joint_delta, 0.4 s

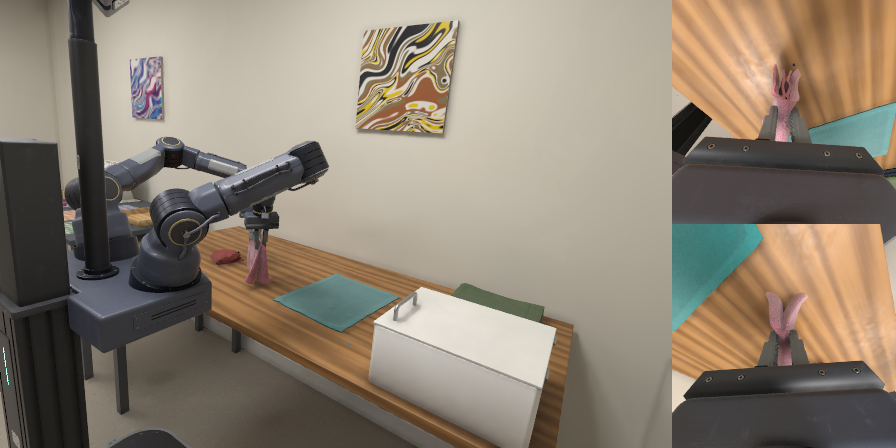R joints 20 56 54 103 -71 61 11, 474 -56 162, 11 14 -98, -82 57 -1, 16. L joints 11 66 49 75 -55 74 -78, 542 38 161, -9 -15 -98, 82 -57 1, 18. Torso joints 592. Base. Camera -431 -942 550, 82 52 -23, 55 -83 8

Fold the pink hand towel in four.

R522526523424509542308495 L487490482487505470605496 B500500500
